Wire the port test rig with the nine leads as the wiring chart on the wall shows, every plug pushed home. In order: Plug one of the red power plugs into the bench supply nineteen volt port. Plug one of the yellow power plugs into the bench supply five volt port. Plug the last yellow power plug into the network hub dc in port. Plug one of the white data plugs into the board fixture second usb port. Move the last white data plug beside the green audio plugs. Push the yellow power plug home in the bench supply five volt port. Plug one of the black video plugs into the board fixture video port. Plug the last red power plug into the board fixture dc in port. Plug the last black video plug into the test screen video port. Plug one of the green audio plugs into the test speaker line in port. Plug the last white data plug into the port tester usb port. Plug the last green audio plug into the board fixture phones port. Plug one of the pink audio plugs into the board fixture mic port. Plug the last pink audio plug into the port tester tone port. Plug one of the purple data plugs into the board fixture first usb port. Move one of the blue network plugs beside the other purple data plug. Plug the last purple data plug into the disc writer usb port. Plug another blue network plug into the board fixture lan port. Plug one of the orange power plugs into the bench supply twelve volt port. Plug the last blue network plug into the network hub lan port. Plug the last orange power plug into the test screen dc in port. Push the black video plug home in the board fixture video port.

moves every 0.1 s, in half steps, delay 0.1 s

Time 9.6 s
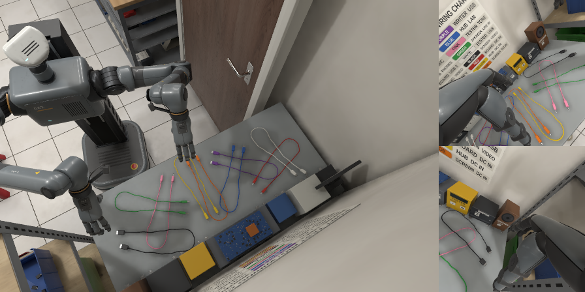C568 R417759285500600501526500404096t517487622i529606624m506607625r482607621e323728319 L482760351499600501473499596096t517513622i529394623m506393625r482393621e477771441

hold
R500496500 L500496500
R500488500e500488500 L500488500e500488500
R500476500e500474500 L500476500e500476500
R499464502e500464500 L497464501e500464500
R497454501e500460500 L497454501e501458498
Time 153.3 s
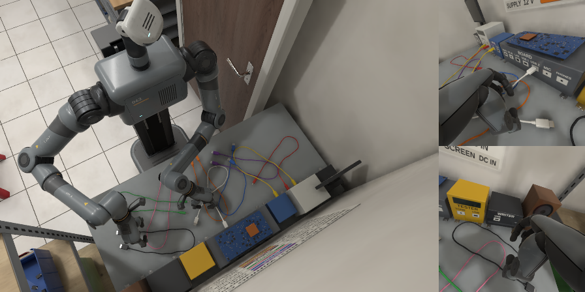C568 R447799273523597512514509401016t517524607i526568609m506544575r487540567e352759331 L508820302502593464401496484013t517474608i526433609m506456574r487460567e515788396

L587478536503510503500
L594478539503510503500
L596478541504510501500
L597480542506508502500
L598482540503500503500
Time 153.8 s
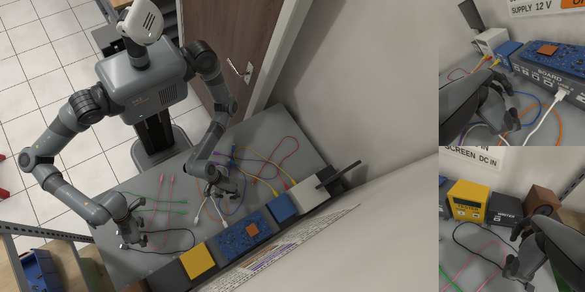C568 R447799273523597512514509401016t517524607i526568609m506544575r487540567e352759331 L533814313496594467400494493013t517474608i526433609m506456574r487460567e529788410

L598486540502490501500e534488539
L598492540502476501500e527488525
R496502499500502500500 L599496538502468501500e518492515
R481512495499510504500 L597500537500464500500e512494509
R464522488497520507500 L596500539500462500500e511494504
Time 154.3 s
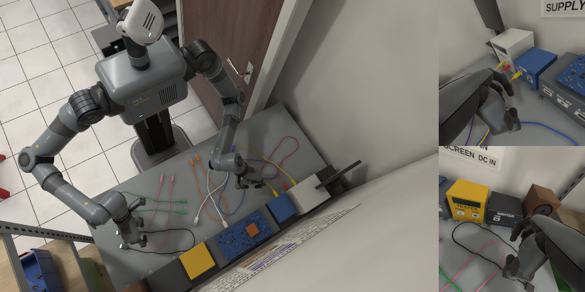C568 R447799273523597512513509401016t517524607i526568609m506544575r487540567e352759331 L558812323499595469403492478013t517474608i526433609m506456574r487460567e537785420

R448530484496528509500 L598500540500460500500e511492500
R437538480496532511500 L597502537500460500500e511492494
R427546478495538513500 L598508536499460504500e513490490
R424548475497540514500 L594512534496462509500
R428546476499538515500 L587518529494464515500
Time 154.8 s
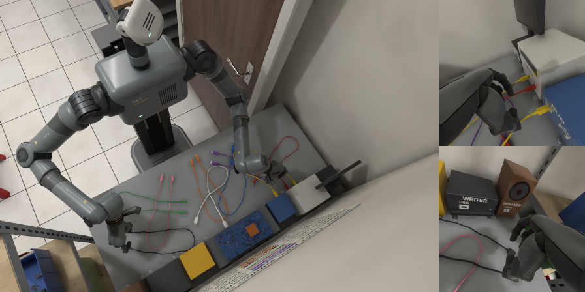C568 R430809267515599502482505402016t517524607i526568609m506544575r487540567e349759336 L588813334509595470420489441013t517474608i526433609m506456574r487460567e540783419

R435542479499536515500 L576524525492466516500
R447534482498530512500 L561522519492472514500
R456526485499524508500e500490489 L547518516493478512500
R475514493500514504500e499486487 L528510511495488507500
R493504497
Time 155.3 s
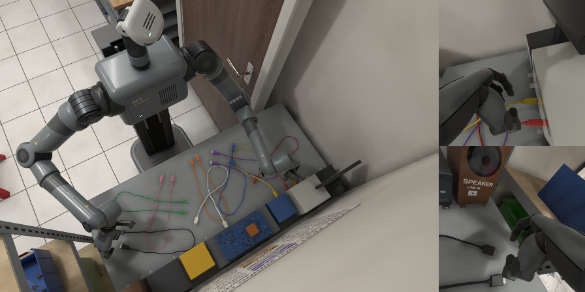C568 R414819261506600498454501411016t517524607i526568609m506544575r487540567e349760336 L605819340504594466441475423013t517474608i526433609m506456574r487460567e542780413

L500498500
hold
hold
hold
L505514493t500498499i500502499
L509526488t501492497i500508497m500500498r500500498
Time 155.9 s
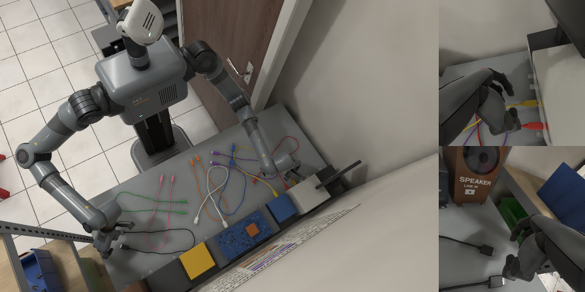C568 R414819261505600498454501411016t517524607i526568609m506544575r487540567e349759336 L606819340504594465441474423013t517474608i526433609m506456574r487460567e543780413

L508528490t500498499i500502499m500500501r500499500
L505526491t501492498i500507498m500500498r500500498
L502524494t499502502i500497502m500500501r500500501
L501518496t500499500i500502500m500500499r500500499
L501510498t499504502i500496502m500500502r500500501
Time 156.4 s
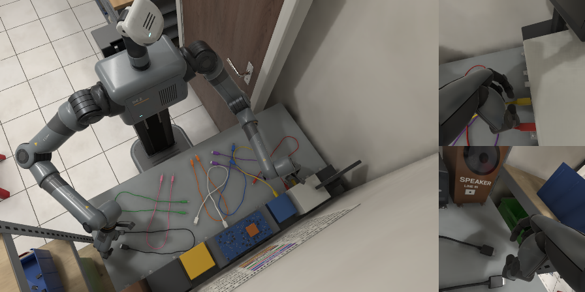C568 R414819261505600498454501411016t517524607i526568609m506544575r487540567e349759335 L607826337504594466441474423003t518467606i525440607m506456573r487460565e542780410

Lm500500501r500500501
hold
Lt500502500
Lt500497500i500503500
L502500501t500495500i499505500
L504500501t500496500
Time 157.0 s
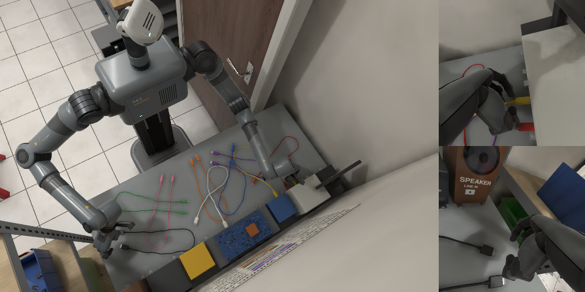C568 R414819261505600498454501411016t517524607i526568609m506544575r487540567e349759336 L607827337504594465441474423008t517471607i525437609m506457575r487460567e542780410

Lt500497500i499505500
Lt500498500i499505500
Li499505500
Lt500497500i499505500
Lt500496500i499505500
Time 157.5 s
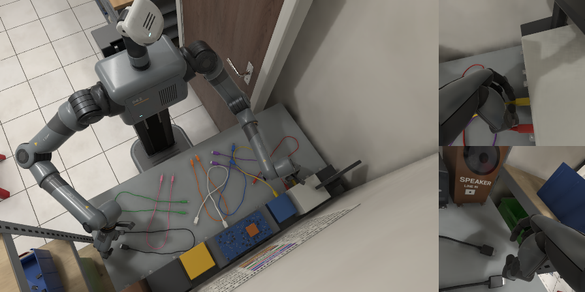C568 R414819261505600498454501411016t517524607i526568609m506544575r487540567e349759336 L608828337504594465441474423000t517466608i525445609m506456575r487460567e542780410

L499500502t500496500i500501500
L497500503t501494497i499506496m500500499r500500499
L496500505t502486493i499513491m500500497r500500497
Lt504480488i499519486e503498508
Lm500500497r500500497
